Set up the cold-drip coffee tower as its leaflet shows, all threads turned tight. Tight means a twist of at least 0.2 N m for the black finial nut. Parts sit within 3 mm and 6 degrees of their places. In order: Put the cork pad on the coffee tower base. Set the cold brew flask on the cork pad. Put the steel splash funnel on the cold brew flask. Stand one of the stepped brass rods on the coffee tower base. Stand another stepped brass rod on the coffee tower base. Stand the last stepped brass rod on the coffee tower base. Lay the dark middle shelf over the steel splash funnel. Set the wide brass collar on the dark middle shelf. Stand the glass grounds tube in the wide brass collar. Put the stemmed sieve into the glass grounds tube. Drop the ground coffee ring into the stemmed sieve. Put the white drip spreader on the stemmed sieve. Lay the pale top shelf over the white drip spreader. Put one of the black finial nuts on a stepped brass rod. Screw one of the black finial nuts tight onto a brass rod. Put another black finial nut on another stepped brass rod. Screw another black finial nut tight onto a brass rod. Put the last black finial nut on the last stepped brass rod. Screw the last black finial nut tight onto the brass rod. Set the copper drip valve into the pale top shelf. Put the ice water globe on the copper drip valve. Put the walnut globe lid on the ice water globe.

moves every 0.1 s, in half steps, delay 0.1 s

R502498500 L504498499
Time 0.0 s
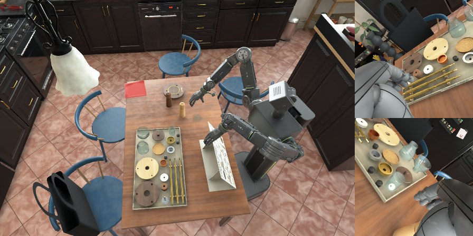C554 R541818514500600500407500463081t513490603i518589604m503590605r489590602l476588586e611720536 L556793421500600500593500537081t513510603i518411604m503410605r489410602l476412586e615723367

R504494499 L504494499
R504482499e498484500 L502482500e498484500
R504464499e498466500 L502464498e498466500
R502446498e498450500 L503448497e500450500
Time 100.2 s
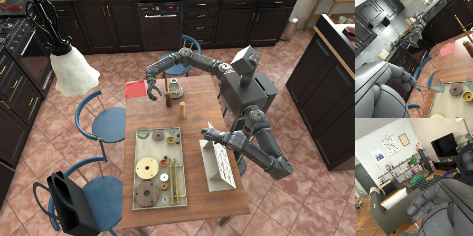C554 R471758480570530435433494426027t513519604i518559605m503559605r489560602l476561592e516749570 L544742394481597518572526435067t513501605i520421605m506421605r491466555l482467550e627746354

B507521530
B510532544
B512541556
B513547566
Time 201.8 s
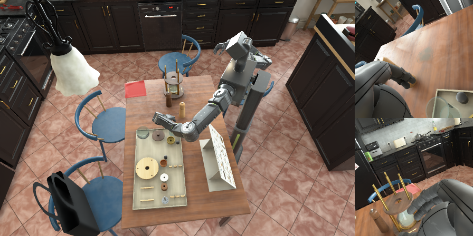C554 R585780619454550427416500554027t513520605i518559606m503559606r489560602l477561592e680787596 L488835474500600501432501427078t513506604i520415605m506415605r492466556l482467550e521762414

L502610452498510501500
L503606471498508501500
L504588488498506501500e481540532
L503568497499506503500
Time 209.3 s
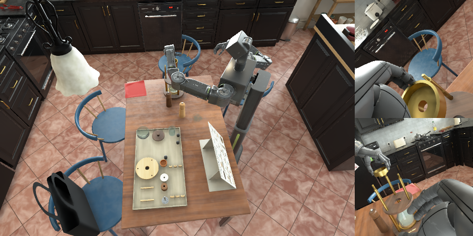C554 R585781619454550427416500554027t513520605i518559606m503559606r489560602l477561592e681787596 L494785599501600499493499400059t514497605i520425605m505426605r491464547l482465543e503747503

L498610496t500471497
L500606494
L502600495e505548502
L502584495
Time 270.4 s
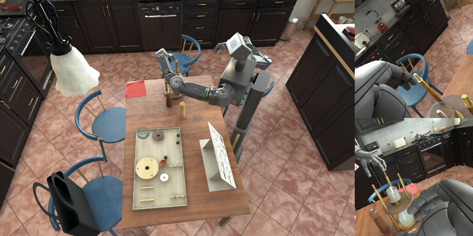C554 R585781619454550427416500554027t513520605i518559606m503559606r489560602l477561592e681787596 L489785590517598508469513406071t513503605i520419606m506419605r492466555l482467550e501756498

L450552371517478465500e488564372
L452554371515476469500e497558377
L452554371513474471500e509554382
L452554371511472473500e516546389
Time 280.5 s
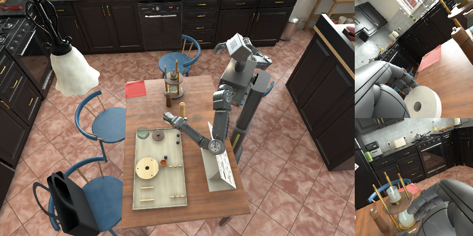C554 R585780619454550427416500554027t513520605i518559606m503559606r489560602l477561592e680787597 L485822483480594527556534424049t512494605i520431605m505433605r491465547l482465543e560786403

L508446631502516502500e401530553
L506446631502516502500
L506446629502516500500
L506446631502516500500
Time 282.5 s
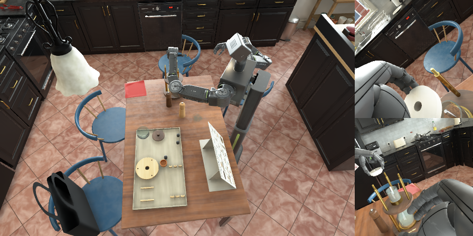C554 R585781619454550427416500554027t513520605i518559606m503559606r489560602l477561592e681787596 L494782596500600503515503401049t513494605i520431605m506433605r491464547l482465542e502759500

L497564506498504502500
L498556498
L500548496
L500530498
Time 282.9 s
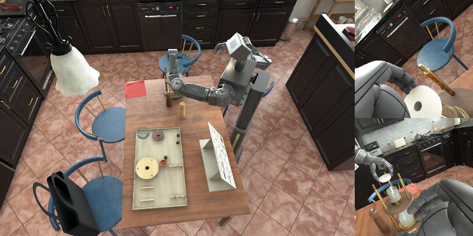C554 R585780619454550427416500554027t513520605i518559606m503559606r489560602l477561592e681787596 L494793600500600500511500401049t513494605i520431605m506433605r491464547l482465542e504761503

hold
L500502498
hold
hold
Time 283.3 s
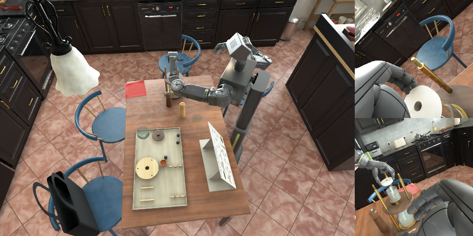C554 R585780619454550427416500554027t513520605i518559606m503559606r489560602l477561592e681787596 L494798600500600500511500401049t513494605i520431605m506433605r491464547l482465542e504764503

hold
hold
L503496494
L503496492
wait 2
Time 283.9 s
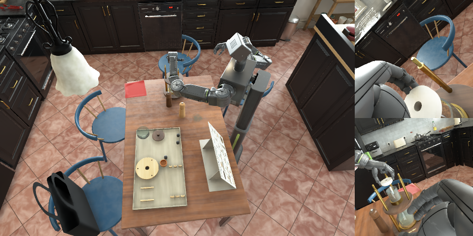C554 R585780619454550427416500554027t513520605i518559606m503559606r489560602l477561592e681787596 L494797599500600500511500401049t513494605i520431605m506433605r491464547l482465542e504764503

hold
hold
L500506498
L500514500
L498520500
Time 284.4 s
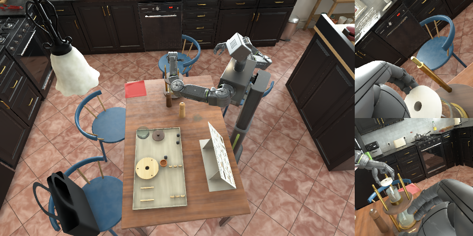C554 R585780619454550427416500554027t513520605i518559606m503559606r489560602l477561592e681787596 L494798599500600500511500401049t513494605i520431605m506433605r491464547l482465542e504764503

L498522500500500502500
L500520498
L502516498t503481498m499509498
L502516498
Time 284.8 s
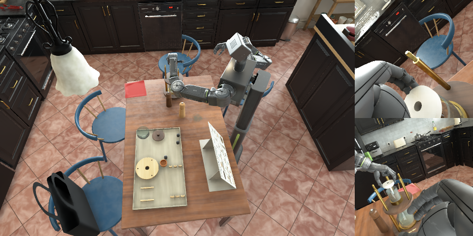C554 R585780619454550427416500554027t513520605i518559606m503559606r489560602l477561592e681787596 L493802600499600500511500401049t513494605i520431605m506433605r491464547l482465542e505766503

L500520496
L500520496
L500518496t500481498
L502516498
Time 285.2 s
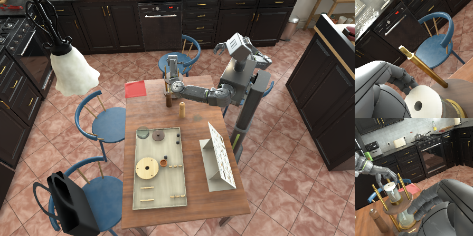C554 R585780619454550427416500554027t513520605i518559606m503559606r489560602l477561592e681787596 L493806600499600500511500401049t515494605i520431605m505433605r491464547l482465542e505768503

L502514498
L502510498
hold
hold
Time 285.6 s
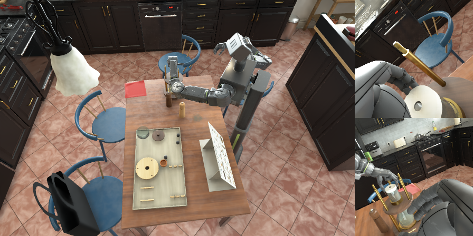C554 R585780619454550427416500554027t513520605i518559606m503559606r489560602l477561592e681787596 L493808600499600500511500401049t514494605i520431605m505433605r491464547l482465542e506769503

Lt499481498
hold
Lt499486499i499507500m500507499
Lt500495500i500502500m500502500
Lt501500500i500499500m500499500
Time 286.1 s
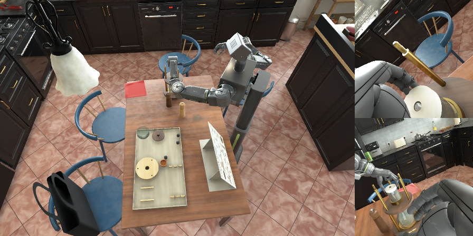C554 R585780619454550427416500554027t513520605i518559606m503559606r489560602l477561592e681787596 L493808600499600500511500401051t513495605i520430605m505433606r491464547l482465542e506769503

Lt501501500i500499500m500499500
Lt501502500i500498500m500498500
Lt501502500i500498500m500498500
Lt500505500i500494500m500493500r500501501l500501501
Lt499505500i500493500m500491500l501502502
Lt499503500r500500504l500501503
Lt499500500r500501504l501502504
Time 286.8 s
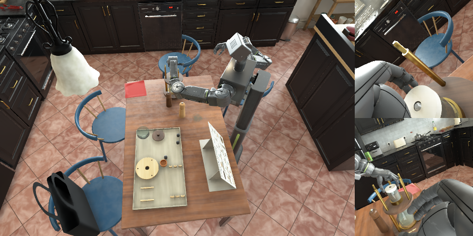C554 R585780619454550427416500554027t513520605i518559606m503559606r489560602l477561592e681787596 L493808600499600500511500401062t514500605i520424605m505426606r491465547l482466543e506769503

Lr500501506l500501505
hold
Lr500500504l500500503
Lr500500502
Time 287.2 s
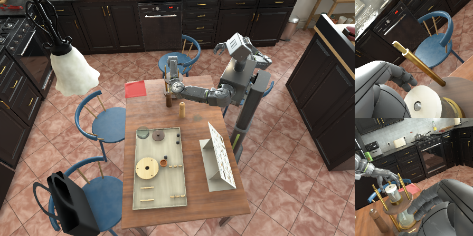C554 R585780619454550427416500554027t513520605i518559606m503559606r489560602l477561592e681787596 L493808600499600500511500401066t513500605i520422605m505422606r492466553l482467548e506769503

hold
hold
L500470498t500506500i500494500m500494500
L500438498t500508499m500491499
L500404498i500495500
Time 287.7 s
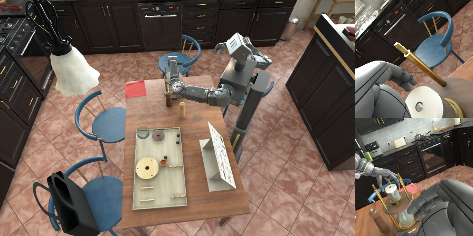C554 R585780619454550427416500554027t513520605i518559606m503559606r489560602l477561592e681787596 L493806600499600500511500401072t513503605i520418605m505419606r492466555l482467550e506769503

L501390494500498500500i500496500m500496500e492444503
L500392480502486500500t500502500e485442489
L496412461500474500500e479440466
L489458429500464500500e470460433
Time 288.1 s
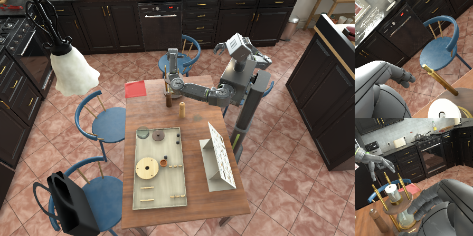C554 R585780619454550427416500554027t513520605i518559606m503559606r489560602l477561592e681787596 L493788599499600501516501401081t513509604i520413605m505413605r492466555l482467550e504760503

L481506398500460500500e467486404
L477538379500458498500
L476552371500458498500
L478556371500458498500
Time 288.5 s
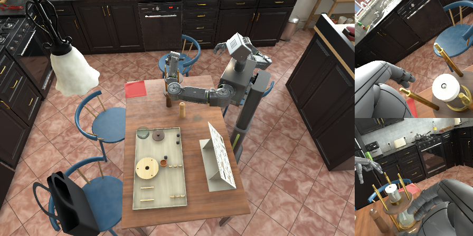C554 R585780619454550427416500554027t513520605i518559606m503559606r489560602l477561592e681787596 L489788582499600501539501408081t513509604i520413605m505413605r492466555l482467550e498756488

L478558371498458500500
L478558373498460500500
L478558373498460498500e510524394
L478558371500460498500e516518393
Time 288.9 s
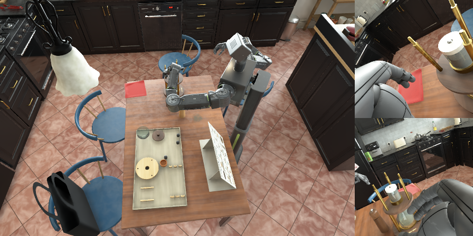C554 R585780619454550427416500554027t513520605i518559606m503559606r489560602l477561592e681787596 L485798561498600501560501420081t513509604i520413605m505413605r492466555l482467550e496762468

L478558371500458498500
L478558371498458500500
L478556371498458500500
L478556373498458500500
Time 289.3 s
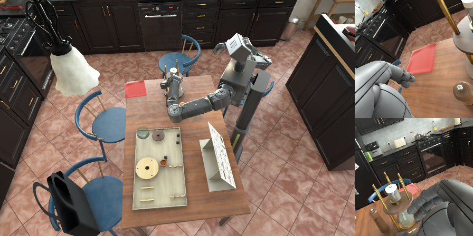C554 R585780619454550427416500554027t513520605i518559606m503559606r489560602l477561592e680787596 L480808539499600501578502438081t513509604i520413605m505413605r492466555l482467550e500765450

L478556373500460500500
L478556373500460498500
L476556373498460498500e545494422
L478556373498458500500e545490430
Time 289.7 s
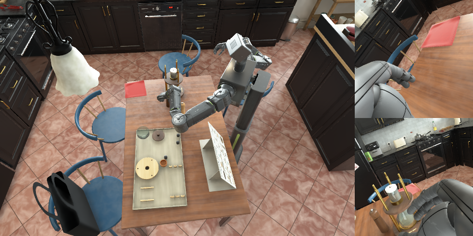C554 R585780619454550427416500554027t513520605i518559606m503559606r489560602l477561592e680787597 L476818517499600501591501459081t513509604i520413605m505413605r492466555l482467550e507767433

L478556373498458500500
L478556373500458500500
L478554375500458500500
L478554375500458500500
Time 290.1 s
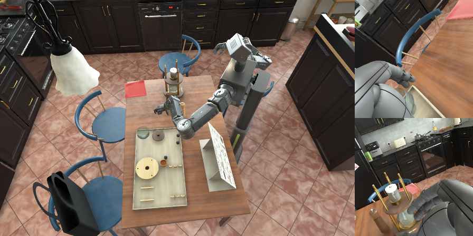C554 R585780619454550427416500554027t513520605i518559606m503559606r489560602l477561592e680787597 L471828495500600500599501483081t513509604i520413605m505413605r492466555l482467550e515766421

L478554375498460500500
L478554373498460500500
L478554373498460500500
L478554375500458502500
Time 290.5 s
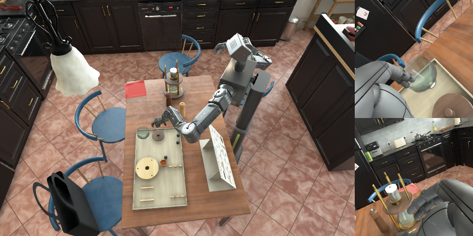C554 R585780619454550427416500554027t513520605i518559606m503559606r489560602l477561592e680787597 L467838474500600500600500508081t513509604i520413605m505413605r492466555l482467550e522764414

L478554375500458502500
L478554375500458502500
L478554375500458500500
L478554375498460500500
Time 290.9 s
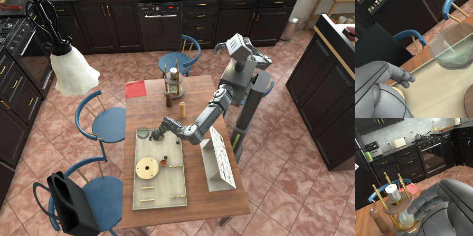C554 R585780619454550427416500554027t513520605i518559606m503559606r489560602l477561592e680787597 L462847452499600500595500532081t513509604i520413605m505413605r492466555l482467550e525763410

L478554375498460500500
L477552377498460500500
L479550382500460500500
L482546396500464502500
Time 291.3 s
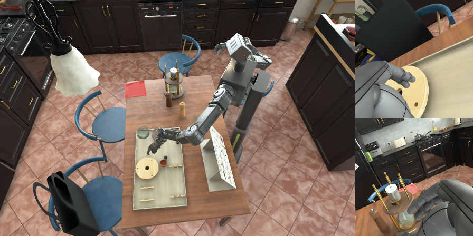C554 R585780619454550427416500554027t513520605i518559606m503559606r489560602l477561592e680787597 L458857430500600500584500554081t513509604i520413605m505413605r492466555l482467550e526764410

L484538412500470502500
L488528435498478502500
L492518455498484500500
L496510476
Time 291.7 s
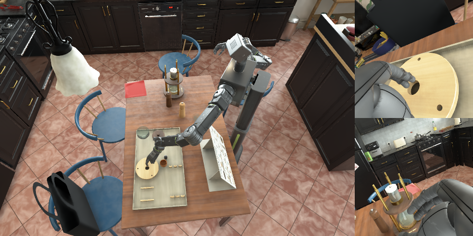C554 R585780619454550427416500554027t513520605i518559606m503559606r489560602l477561592e680787597 L454864415500600500573500568081t513509604i520413605m505413605r492466555l482467550e525768412

hold
hold
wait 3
L502500502
L502500504
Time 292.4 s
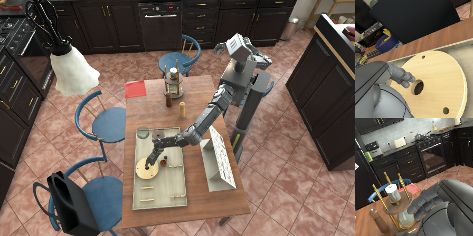C554 R585780619454550427416500554027t513520605i518559606m503559606r489560602l477561592e680787597 L454865413500600500572500570081t513509604i520413605m505413605r492466555l482467550e524770413

hold
hold
hold
L504516498
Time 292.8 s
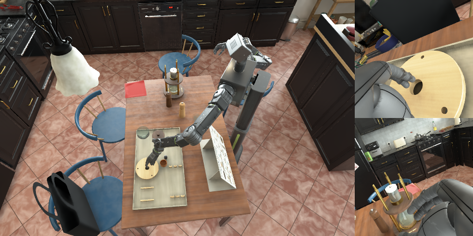C554 R585780619454550427416500554027t513520605i518559606m503559606r489560602l477561592e680787597 L454865413500600500572500570081t513509604i520413605m505413605r492466555l482467550e524770413

L504532496e493514513
L504540496502500500500e490520517
L502534498e490518517
hold
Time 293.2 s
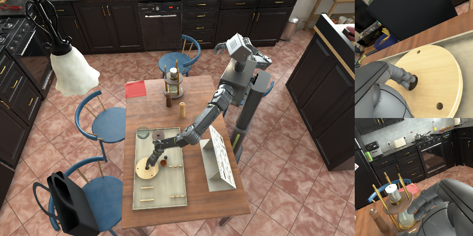C554 R585780619454550427416500554027t513520605i518559606m503559606r489560602l477561592e680787597 L454870413500600500572500570081t513509604i520413605m505413605r492466555l482467550e523772415

L502508498
hold
L502500500
hold
Lt500495501i500504501m500502500
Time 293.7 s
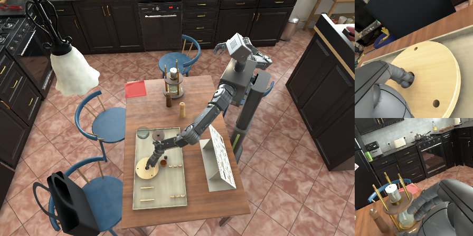C554 R585780619454550427416500554027t513520605i518559606m503559606r489560602l477561592e680787596 L455872413500600500572500570081t513509604i520413605m505413605r492466555l482467550e522774416

Lt500493501i500506501m500504500
Li500505500m500504500
Lt500496500i500504500m500504500
Lt500497500i500501500m500505500
Lt500501500i500498500
Lt500495501i500503500m500502500
Lt500481501i499510501m500508500r500500498l501500499
Lt501467498i499516501m500514499l501500498
Lt502465497i499516501m499516499r500500497
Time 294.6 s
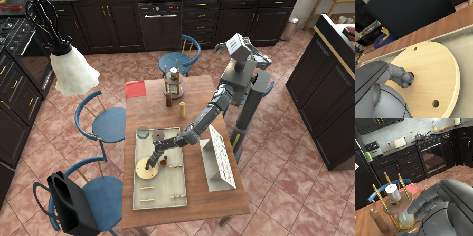C554 R585780619454550427416500554027t513520605i518559606m503559606r489560602l477561592e680787596 L455872413500600500572500570069t513501605i520420606m505419605r492466555l482467550e522774416

Lt502466496i500516500m499518498l501500498
Li500517500r500500498l501500498
Lt502468496r500500498
Lr500500498l500500498
hold
Li501517500m498517498r500500498l500500498
L502494500
L502474500
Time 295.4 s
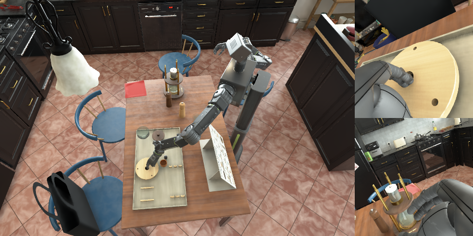C554 R585780619454550427416500554027t513520605i518559606m503559606r489560602l477561592e680787596 L454872413500600500572500570064t513498605i519421606m507420605r492466550l482467545e522774416

L502448500500504500500r500499498l500499499
L502418500500512502500
L501396506500522502500
L498380520500530500500
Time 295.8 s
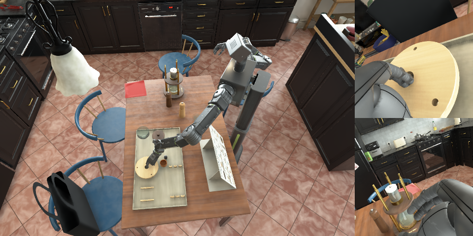C554 R585780619454550427416500554027t513520605i518559606m503559606r489560602l477561592e680787596 L455865413500600500573500568064t513498605i519421606m507420605r492466548l482466544e524769413

L496374540500538500500
L492382566500540500500
L488398589500542500500
L484418609500540500500
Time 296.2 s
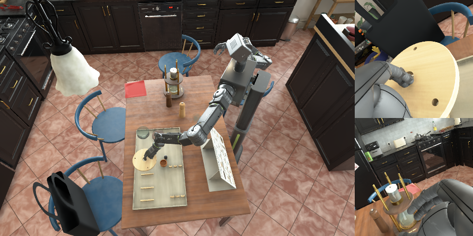C554 R585780619454550427416500554027t513520605i518559606m503559606r489560602l477561592e680787596 L454845419500600500585500552064t513498605i519421606m507420605r492466548l482466544e530757406

L483434621500538500500
L482446629500536500500m497517499r499499499l500499499
L482452631502536500500
L482452631502536500500
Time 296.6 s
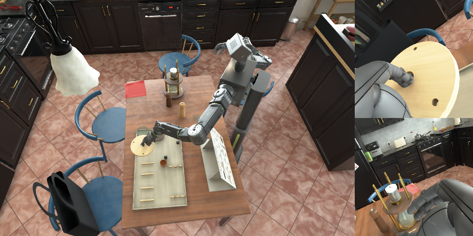C554 R585780619454550427416500554027t513520605i518559606m503559606r489560602l477561592e680787596 L451833439500600500595500531064t513498605i519421606m507420605r492465548l482466543e529756406

L482452629502536502500
L484452631500536502500
L484452629500534502500e452516544
L486452629500534500500i502516500m497517498r500499500e449514549
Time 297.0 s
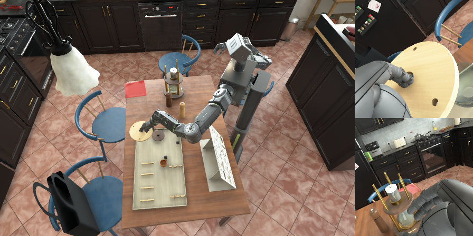C554 R585780619454550427416500554027t513520605i518559606m503559606r489560602l477561592e680787596 L448825461500600500599500510064t513498605i519421606m506420605r491465547l482465543e523760412

L488452629502536500500
L494452630502536500500
L502452629502536502500
L510450628500536502500
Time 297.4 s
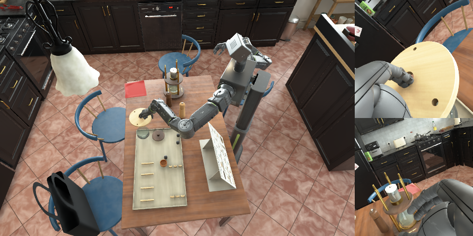C554 R585780619454550427416500554027t513520605i518559606m503559606r489560602l477561592e680787597 L446817484501600500599499489065t513498605i519422605m506420605r491464547l482465543e514763421

L518450628500536502500
L526448627502538502500
L534450626502538500500e462496567
L543450621502538500500e466492563
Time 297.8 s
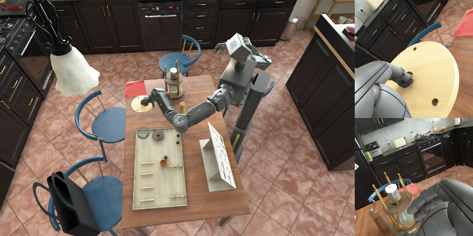C554 R585780619454550427416500554027t513520605i518559606m503559606r489560602l477561592e680787596 L448809507500600500595500468065t513498605i519422605m506420605r491464547l482465543e507764432

L549450619500536500500e468492567
L558450614502536502500t500467496i503516501e472492566
L566452613502536500500e474490568
L570452609502536500500e475484570
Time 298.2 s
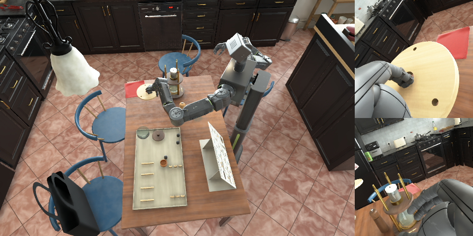C554 R585780619454550427416500554027t513520605i518559606m503559606r489560602l477561592e681787596 L456800528500600500585500447065t513498605i519422605m506420605r491464547l482465543e501763444

L574452607502534500500e477472570
L574452605500534500500e479464576
L574454605500534500500e483458579
L574454605500534500500e487454579
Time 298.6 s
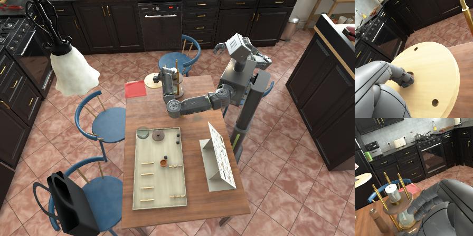C554 R585780619454550427416500554027t513520605i518559606m503559606r489560602l477561592e681787596 L469792547500600500572500431065t512498605i519422606m506420605r491464547l482465543e497759456

L574452605502534500500e492462588
L576452606502534500500e496468590
L576452606502536500500
L575454603502536500500
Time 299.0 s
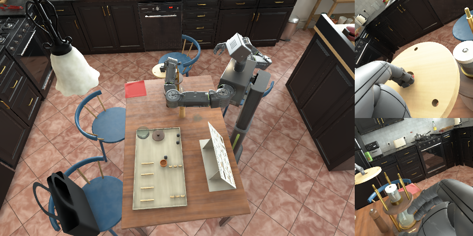C554 R585780619454550427416500554027t513520605i518559606m503559606r489560602l477561592e681787596 L482785566501600499556499417065t512498605i519422606m506420605r491464547l482465543e496752472

L571464599502536500500
L557492578502534500500t502467496m496518498
L541522554504530500500
L522542526504520500500
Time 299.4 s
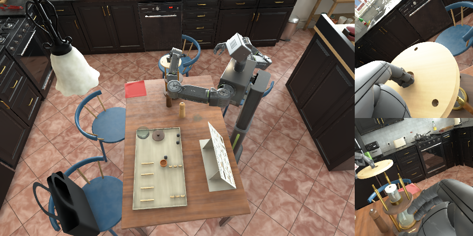C554 R585781619454550427416500554027t513520605i518559606m503559606r489560602l477561592e681787596 L494779584501600499537499407065t512498605i519422606m506420605r491464547l482465543e498749488

L509544507
L502532498
hold
hold
